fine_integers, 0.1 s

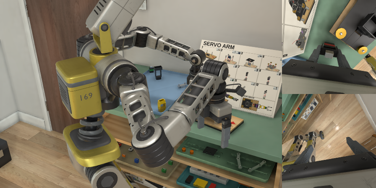R 220 -409 249, 0 0 -100, 0 -100 0, 110. L 502 85 59, 0 0 -100, -73 -68 0, 50. Base. Camera -348 -1146 876, 37 81 -46, 89 -44 -6
21992,-40898,24909,-31416,4,3,11000,50226,8539,5920,28810,-12515,-25,5008,0,0,0

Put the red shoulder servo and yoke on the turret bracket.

21976,-40897,24914,-31416,2,0,11000,50265,8458,9219,28811,-12504,-15,3749,-2,-2,-1
